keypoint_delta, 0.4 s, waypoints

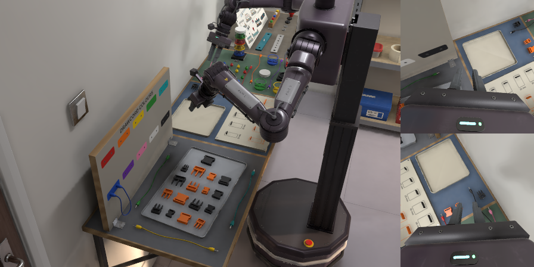R 54 1123 1969, -35 86 -37, -71 1 71, 24. L -25 1097 1543, -36 84 41, 75 0 66, 24. Base. Camera 1276, 0 63 78, 100 0 0

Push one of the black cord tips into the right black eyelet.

R416599485554503494534502462 L500500499500500501500500501 B500500500
